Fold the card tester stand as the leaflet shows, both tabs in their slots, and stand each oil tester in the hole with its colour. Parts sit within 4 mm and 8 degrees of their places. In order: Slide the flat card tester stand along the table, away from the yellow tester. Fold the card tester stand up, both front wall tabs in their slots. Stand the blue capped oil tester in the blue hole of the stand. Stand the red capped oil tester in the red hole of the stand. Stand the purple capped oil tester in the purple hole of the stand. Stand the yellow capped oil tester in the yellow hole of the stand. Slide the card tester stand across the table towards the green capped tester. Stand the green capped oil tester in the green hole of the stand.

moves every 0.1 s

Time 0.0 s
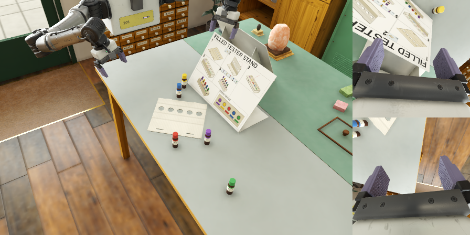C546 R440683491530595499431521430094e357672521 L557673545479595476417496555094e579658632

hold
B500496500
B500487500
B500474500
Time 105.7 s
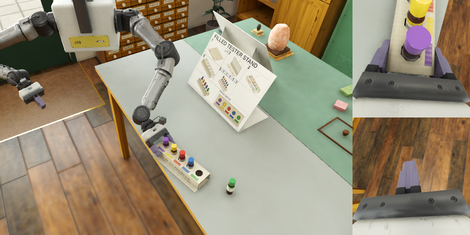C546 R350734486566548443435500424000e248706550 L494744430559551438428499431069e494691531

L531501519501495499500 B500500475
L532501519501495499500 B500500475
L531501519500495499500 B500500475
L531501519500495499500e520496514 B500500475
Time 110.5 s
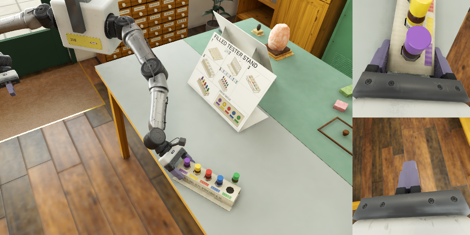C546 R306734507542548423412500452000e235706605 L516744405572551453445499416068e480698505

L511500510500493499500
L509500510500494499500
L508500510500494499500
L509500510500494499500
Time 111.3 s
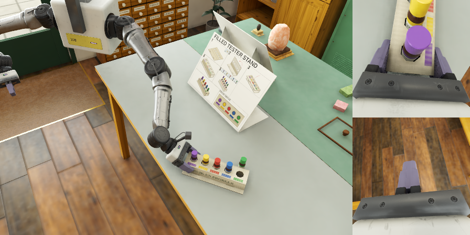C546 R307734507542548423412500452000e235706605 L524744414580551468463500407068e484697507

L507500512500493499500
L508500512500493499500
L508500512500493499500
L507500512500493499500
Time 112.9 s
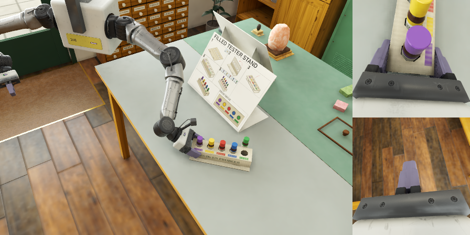C546 R307734507542548423412500452000e235706605 L531744434584550479476500403068e500692518

L506500522
L505500518
L504500513500499499500
L502500508
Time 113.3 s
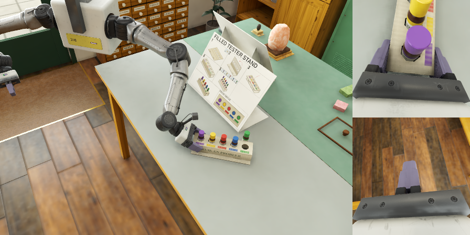C546 R307734507542548423412500452000e235706605 L532744441584550479476500403068e507691525

L498500498500501499500
L492500492
L478500493501502500500
L465500498e493497492
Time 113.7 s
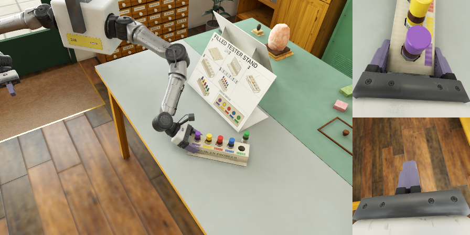C546 R307734507542548423412500452000e235706605 L526744439583551478474500403068e506691524

L459500502500501499500e493496492
L460500504e491497493
L460500504e490497492
L462500504
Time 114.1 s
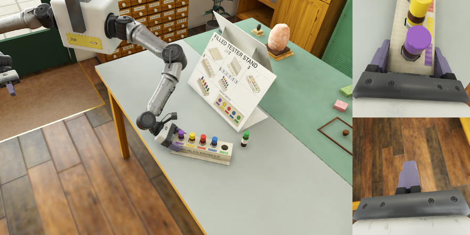C546 R307734507542548423412500452000e235706605 L509744441583550477474500403068e502689520

L468500503500501500500
L477500502500501500513
L489500501
hold
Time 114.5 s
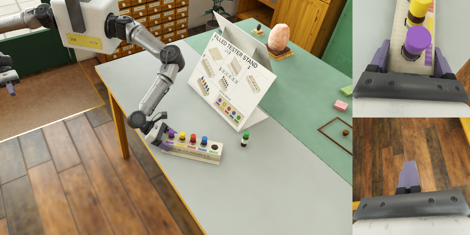C546 R307734507542548423412500452000e235706605 L501744441583551477473500404068e500689518

hold
hold
hold
L499499500
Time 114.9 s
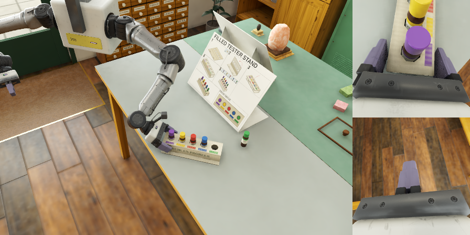C546 R307734507542548423412500452000e235706605 L501744441583550477473500404081e500689518

L498493501
L496486501
L495480501
L495474501500500500497
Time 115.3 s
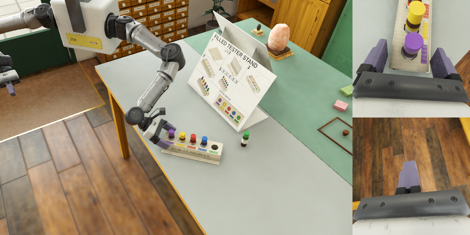C546 R307734507542548423412500452000e235706605 L499737442583550476473500404081e501687518

L498467501
L501461500e504483505
L504457499
L505456498500500499492
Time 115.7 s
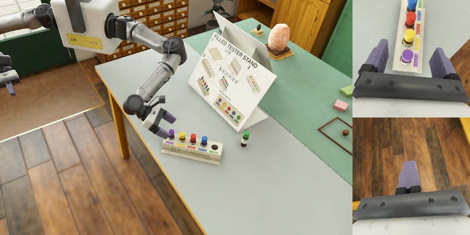C546 R307734507542548423412500452000e235706605 L500720442583550476473500404074e502681521

L505463499
L503472499
L502484500
hold
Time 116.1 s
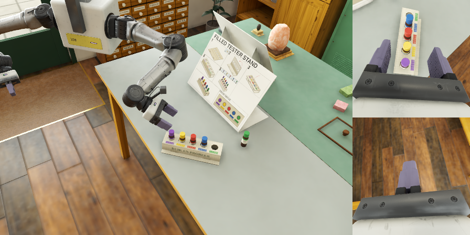C546 R307734507542548423412500452000e235706605 L501710441583550476473500404070e503678522

hold
hold
L513502499500502500497
L528502498500505500496
L543503499500508500500
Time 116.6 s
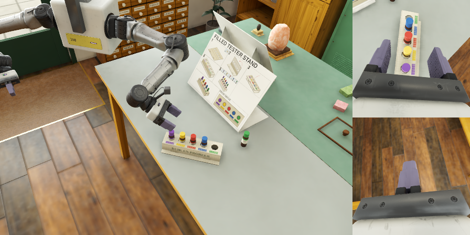C546 R306734507542548423412500452000e235706605 L506711441583550474470500405070e506679525

L550504499500510500500
L553504498500510500500
L553504498500510500495
L553504498500510500500
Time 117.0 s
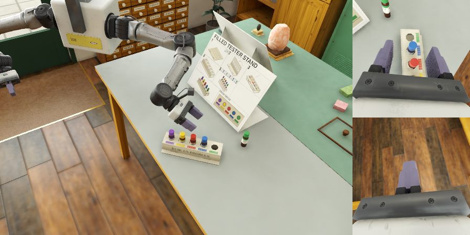C546 R307734507542548423412500452000e235706605 L528712440578550463457500410061e515683536

L553504498500511500500
L553504498499511500500
L554504498499511500496
L553504498500510500500
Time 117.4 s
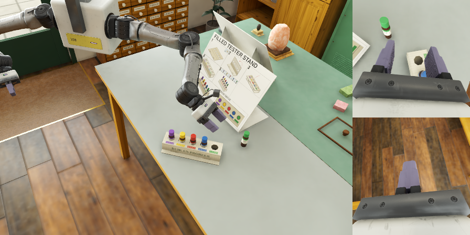C546 R307734507542548423412500452000e235706605 L551714439571550451443500418057e520686543

Re500501500 L553504498500510500500e503500506
L553504498500511500500
L551503499499510500497
L542503499499508500500
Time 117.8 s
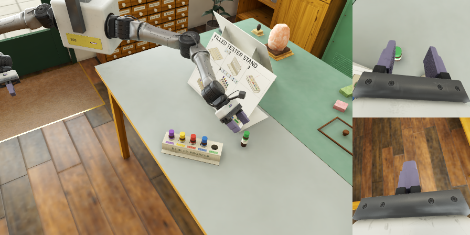C546 R307734507542548423412500452000e235706605 L574716438563551441432500427054e521686544

L529502499500506500500
L515500498
L505500499499501499500
hold
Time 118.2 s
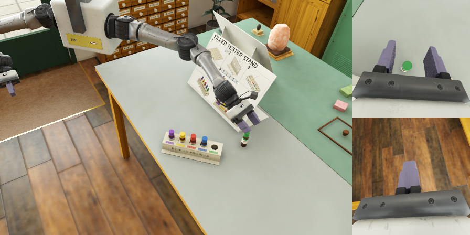C546 R307734507542548423412500452000e235706605 L582716438560550438428500431054e519687540

L500500501500500500500
hold
hold
L500510498
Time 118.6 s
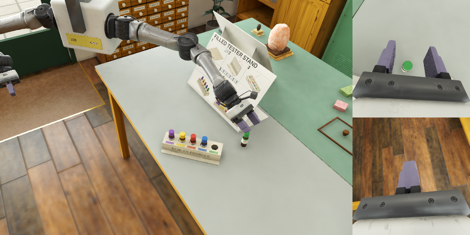C546 R307734507542548423412500452000e235706605 L582716438560550438428500431054e519687541

L500521498500500500495
L500525499500501500500
L500523500500500500492
L501519500500500500500
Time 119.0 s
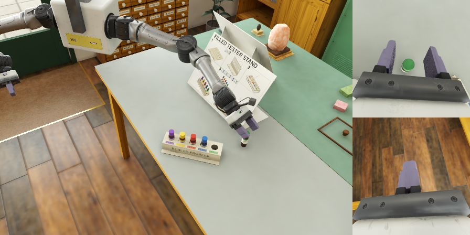C546 R307734507542548423412500452000e235706605 L582725438559550437427500431054e518689538

L500515499
L500509500
hold
hold
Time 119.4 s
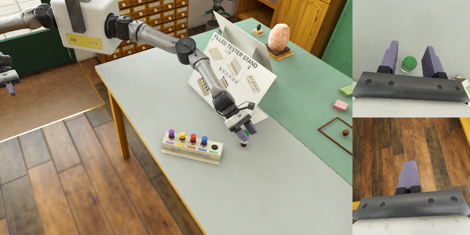C546 R307734507542548423412500452000e235706605 L582730438559550437427500431046e517691537

L500500500500500500460
L500500500500500500460
L500500500500500500462
hold
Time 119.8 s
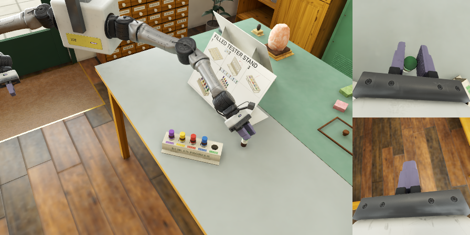C546 R307734507542548423412500452000e235706605 L582730438559550437427500431024e517691537

hold
hold
L500498500
L500489500
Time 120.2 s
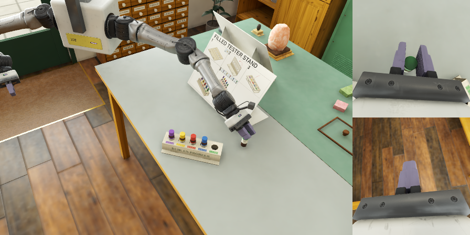C546 R307734507542548423412500452000e235706605 L582729438560550437427500431022e517691537

L499479500
L497467498500503500500
L493460496500507500500
L486468494500512500500
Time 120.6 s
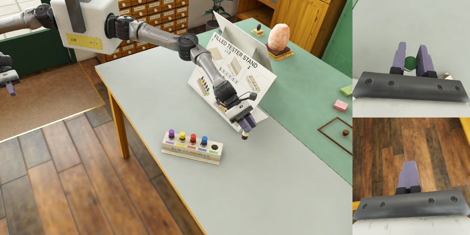C546 R307734507542548423412500452000e235706605 L580715437555550433423500436022e519687540

L479481492499517500500
L477492492499519500500
L476498492500520500500
L475500491500520500500
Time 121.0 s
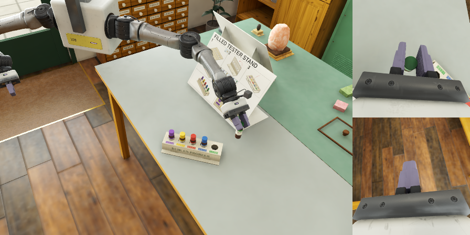C546 R307734507542548423412500452000e235706605 L570712433534550420408500460022e521687544

L476500491500520500500
L476501492500520500500
L475501492500520500500
L476501493500520500500
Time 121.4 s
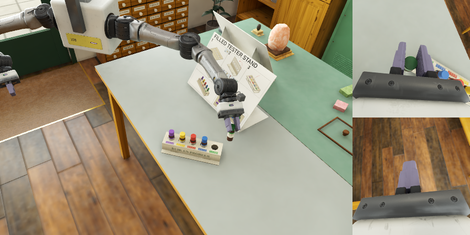C546 R307734507542548423412500452000e235706605 L559712430510550414401500489022e521688544

L475501493500520500500
L475501493500520500500
L475502493500520500500
Re500501500 L476502493500520500500e488499481
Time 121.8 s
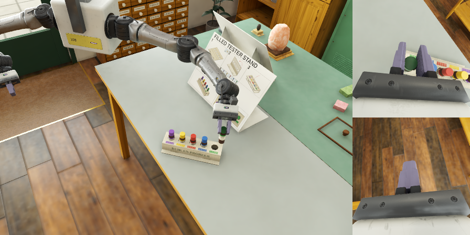C546 R307734507542548423412500452000e235706605 L549713427484550415402499518022e518689539

L477503494500519500500
L483506495500513500500
L491512498500508500500
L496509500
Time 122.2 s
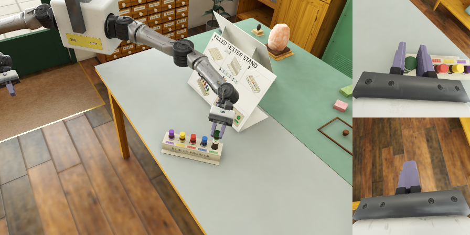C546 R307734507542548423412500452000e235706605 L543716425469550419406500535022e513690532

hold
L501500500
hold
hold
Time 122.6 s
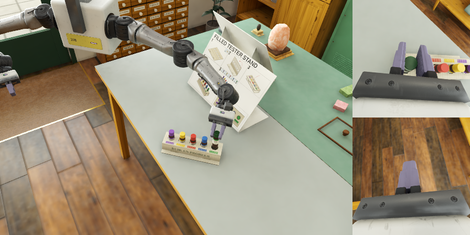C546 R307734507542548423412500452000e235706605 L543717425469550419406500535022e513690532

L501502500
L501503500
L501506500
L500509500
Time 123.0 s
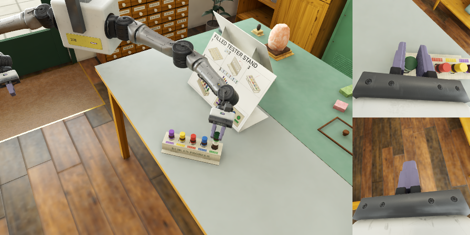C546 R307734507542548423412500452000e235706605 L543718425470550419406500535022e512691531

L500513500
L500516500
L500518500
L500518500
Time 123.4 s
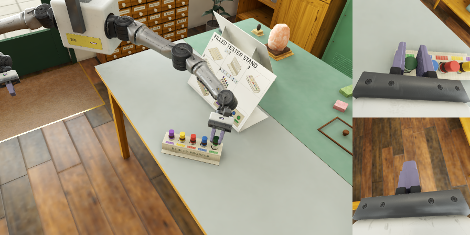C546 R307734507542548423412500452000e235706605 L543726425470550419406500535022e512694530

L500514500
L500510500500500500515
L501505500
hold
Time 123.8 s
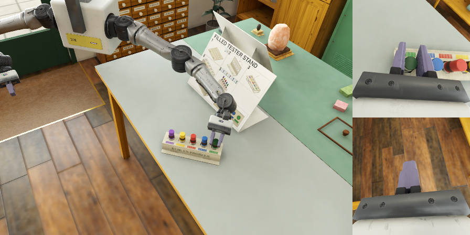C546 R307734507542548423412500452000e235706605 L543729425469550419406499535024e511696529

L500501500500500499500
hold
hold
L501498500
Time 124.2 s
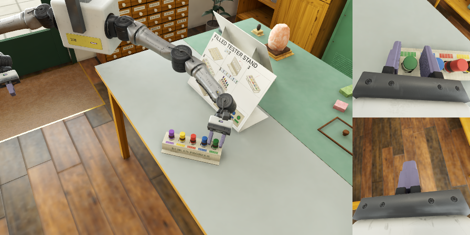C546 R307734507542548423412500452000e235706605 L543729425470550419406500535037e511696530

L501491500
L500482500
L500474500
L501468501500500500506
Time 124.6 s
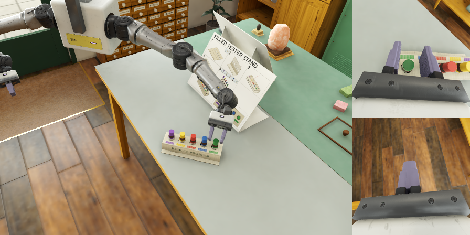C546 R307734507542548423412500452000e235706605 L543721425470550419406500535037e512693531

L502465506
L504465512500500500517
L507466519
L509468523500500500519
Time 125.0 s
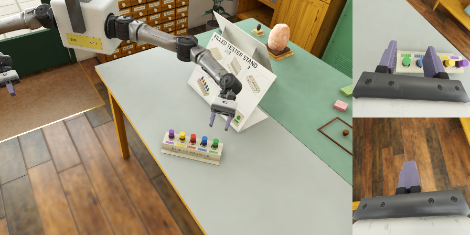C546 R307734507542548423412500452000e235706605 L545706431470550419406500535054e517687538

L508474521
L505482516
L502491508
hold
